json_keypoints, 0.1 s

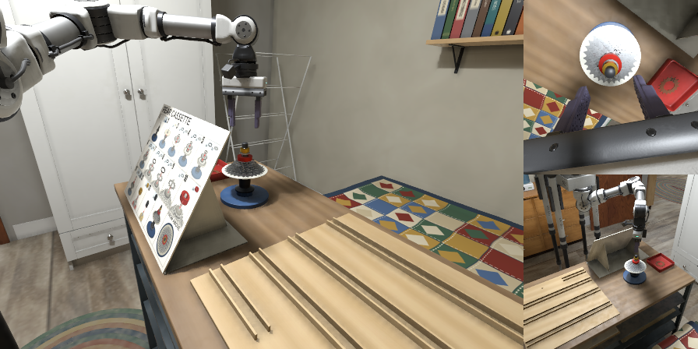R 746 64 234, 0 0 -100, -68 73 0, 58. Base. Camera 345 -548 377, 56 74 -38, 80 -60 3
{"arm": {"points": [746.4, 64.1, 353.8, 773.0, 34.9, 234.0, 719.8, 92.3, 233.7]}, "base": [0.0, 0.0, 0.000]}

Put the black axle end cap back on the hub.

{"arm": {"points": [746.4, 64.1, 388.8, 786.6, 20.2, 269.0, 706.2, 107.0, 268.7]}, "base": [-0.1, 0.1, 0.000]}
